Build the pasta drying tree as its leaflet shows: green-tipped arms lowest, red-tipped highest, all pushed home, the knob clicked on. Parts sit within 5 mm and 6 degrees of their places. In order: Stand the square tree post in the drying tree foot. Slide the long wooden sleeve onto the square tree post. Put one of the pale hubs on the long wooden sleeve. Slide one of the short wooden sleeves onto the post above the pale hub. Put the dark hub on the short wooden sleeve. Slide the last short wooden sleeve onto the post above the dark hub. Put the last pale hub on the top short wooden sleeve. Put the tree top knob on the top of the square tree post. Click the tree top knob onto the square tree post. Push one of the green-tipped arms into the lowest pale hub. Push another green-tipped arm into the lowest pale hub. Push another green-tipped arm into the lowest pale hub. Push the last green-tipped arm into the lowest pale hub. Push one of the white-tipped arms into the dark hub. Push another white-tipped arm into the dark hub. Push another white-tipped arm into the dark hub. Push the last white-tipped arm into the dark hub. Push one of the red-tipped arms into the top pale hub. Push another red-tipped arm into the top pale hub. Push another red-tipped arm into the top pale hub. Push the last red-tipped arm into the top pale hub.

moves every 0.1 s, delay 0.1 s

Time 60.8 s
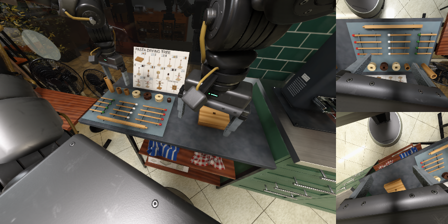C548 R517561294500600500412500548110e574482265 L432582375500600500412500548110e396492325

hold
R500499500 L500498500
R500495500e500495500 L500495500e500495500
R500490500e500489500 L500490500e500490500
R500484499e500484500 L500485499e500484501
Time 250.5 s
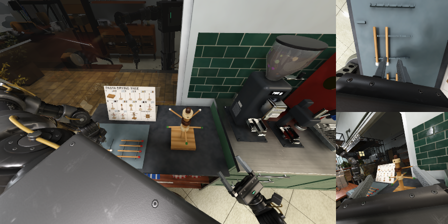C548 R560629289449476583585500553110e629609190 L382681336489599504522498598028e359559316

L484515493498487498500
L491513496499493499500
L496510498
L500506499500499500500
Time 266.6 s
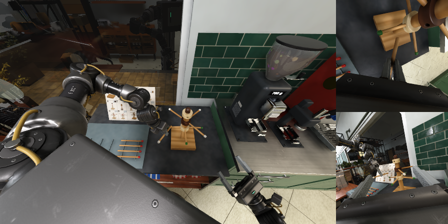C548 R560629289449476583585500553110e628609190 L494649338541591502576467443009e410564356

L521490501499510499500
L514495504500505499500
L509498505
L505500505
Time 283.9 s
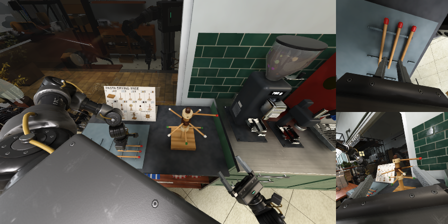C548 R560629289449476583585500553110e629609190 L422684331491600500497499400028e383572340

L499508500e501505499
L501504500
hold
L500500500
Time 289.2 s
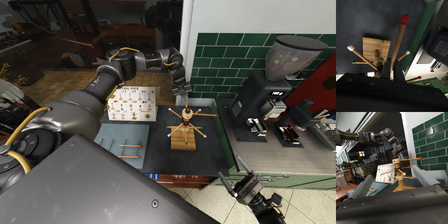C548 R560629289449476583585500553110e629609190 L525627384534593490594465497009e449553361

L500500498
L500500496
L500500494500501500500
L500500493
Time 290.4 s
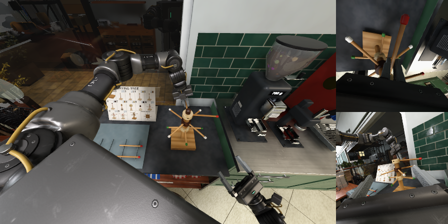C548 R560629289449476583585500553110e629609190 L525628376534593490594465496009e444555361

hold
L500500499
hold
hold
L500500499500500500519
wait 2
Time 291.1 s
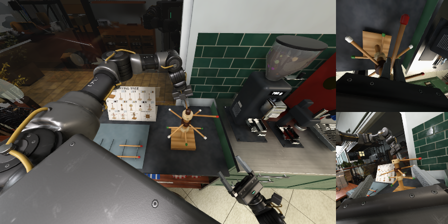C548 R560629289449476583585500553110e629609190 L525628375534593489594465496009e444555361

hold
hold
L499498501e499495500
L497494501
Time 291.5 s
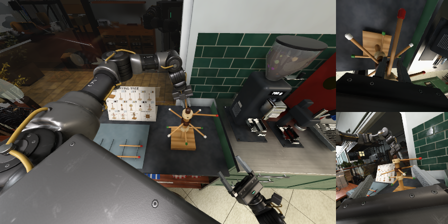C548 R560629289449476583585500553110e629609190 L525628375534593489594465496028e444555361

L494488501500499500500
L489484500500498500500
L481489497500495500500
L473497495500490501500
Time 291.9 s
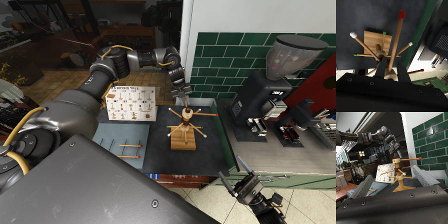C548 R560629289449476583585500553110e629608190 L522623375534593490594465498028e441551361

L464511491500485501500
L457524487500480501500
L453533483500477501500
L451535482500476502500
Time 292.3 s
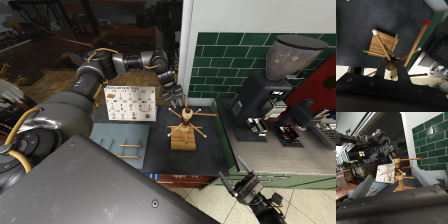C548 R560629289449476582585500553110e629608190 L508627372534594497593466517028e425555360

L450536482500476502500
L451536482499477501500
L450537481499477502500e461515483
L449536482498477503500
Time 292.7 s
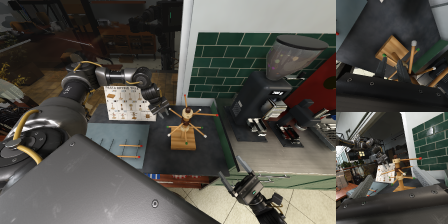C548 R560628289449476582585500553110e629608190 L487642364531595509582468548028e406564354

L448535482497476504500
L447535481495476504500
L446534481494477505500
L445533481492477505500
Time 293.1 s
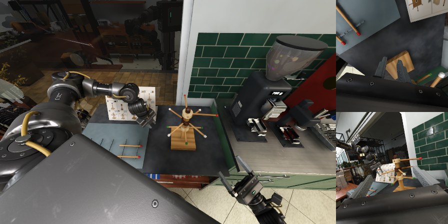C548 R560629289449476582585500553110e629609190 L466657357523596514562474574028e392570347

L446532481491477504500
L447532480491477504500
L450529482492478503500
L454528483492480502500
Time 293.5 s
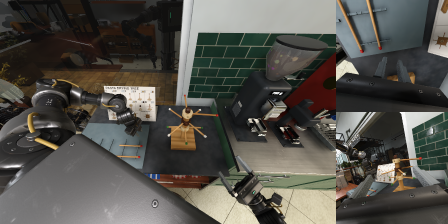C548 R560629289449476582585500553110e629609190 L443671349512599508535488593028e381572338

L461525485493483501500
L469522488495487501500
L478519492497490500500
L486518495498493500500
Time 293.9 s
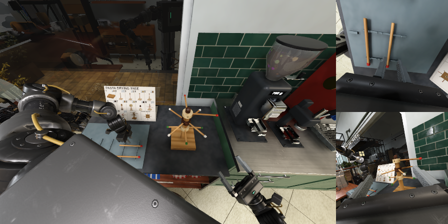C548 R560629289449476583585500553110e629609190 L427681343509600501511498599028e373573331

L493514497e502503501
L498510498499499500500
L500505500
hold
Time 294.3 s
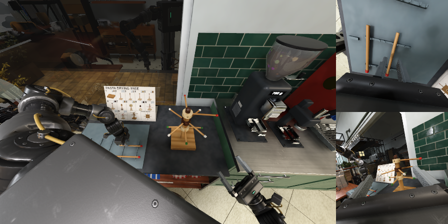C548 R560629289449476583585500553110e629609190 L423688341509600500504500600028e373574331

hold
L500501500
L500506500
L500512500
L500519500
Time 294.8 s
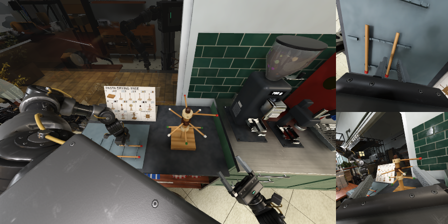C548 R560629289449476583585500553110e629609190 L423689341509600499504500600028e374575331

L500524499
L500521499
L500514499501500500472
L500506500
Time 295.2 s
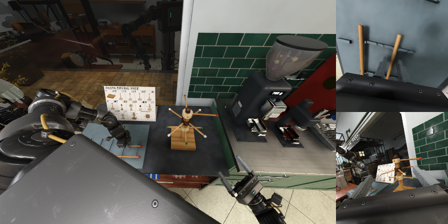C548 R560629289449476583585500553110e629609190 L423698341509600499504501600028e377581332

L500502500
hold
L500499500
L500495500
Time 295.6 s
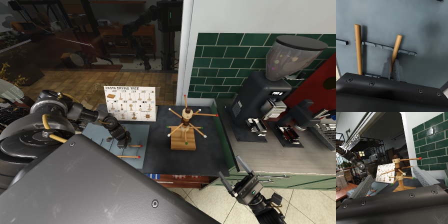C548 R560629289449476583585500553110e629609190 L423699341509600500504500600009e377582332

L501490500500501500500
L506482500501504500500
L513474500501508500500
L524466500503514500500
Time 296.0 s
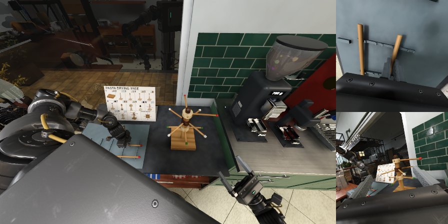C548 R560629289449476583585500553110e629609190 L424695341509600500507499600009e376579332

L535461500505521500500
L544459499506527499500e513491515
L551459499506531497500e520493519
L554459499506533496500e526493522
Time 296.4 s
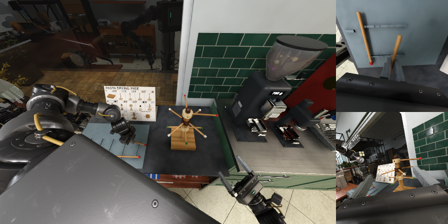C548 R560629289449476583585500553110e629609190 L437680341511599504534493594009e378575335

L555459499506533496500
L555459499506532495500
L555459498505533494500
L555459497504533494500
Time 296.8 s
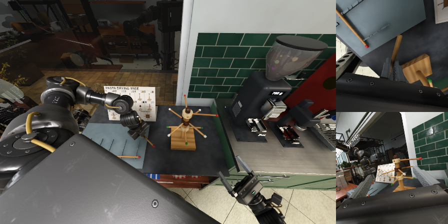C548 R560629289449476583585500553110e629609190 L457665340518598506568483571009e389572344

L555459497503532493500
L555460496503531493500
L555461493502530493500
L554465489501525495500e545482518
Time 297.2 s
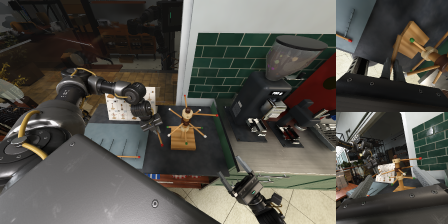C548 R560629289449476583585500553110e629609190 L483645339530595500592471526009e404567353

L555470485500519496500e553484516
L553477482500511498500e556487513
L550482479499505499500e556489509
L544486481500502500500
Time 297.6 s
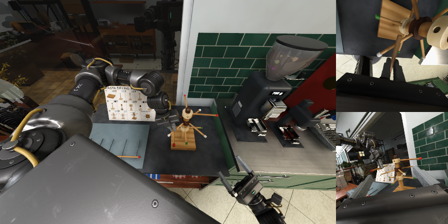C548 R560629289449476583585500553110e629609190 L505633333534594491594466498009e425561360

L535490484500501500500
L525493492
L516496499
L508498504
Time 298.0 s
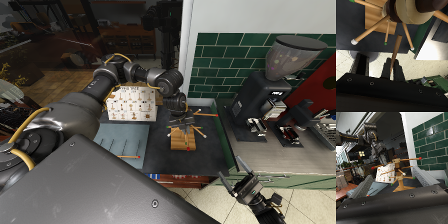C548 R559629289449476583585500553110e628609190 L520628327534594490594466496009e443557361

L502499507
L500500507
L500500505
L500500503
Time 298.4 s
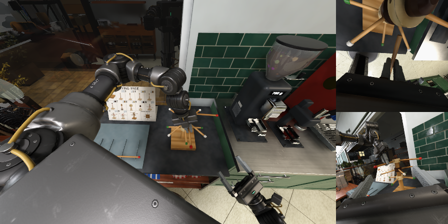C548 R560629289449476583585500553110e629609190 L523627329534594490594466496009e445557361

L500500503
hold
hold
hold
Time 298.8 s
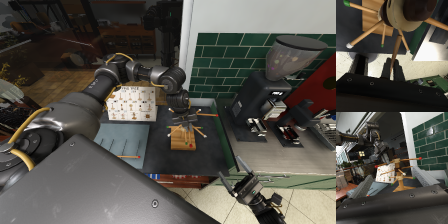C548 R560629289449476583585500553110e629609190 L523627330534594490594466497009e444557361

L500500502
L500500503
L500500505
L499500506
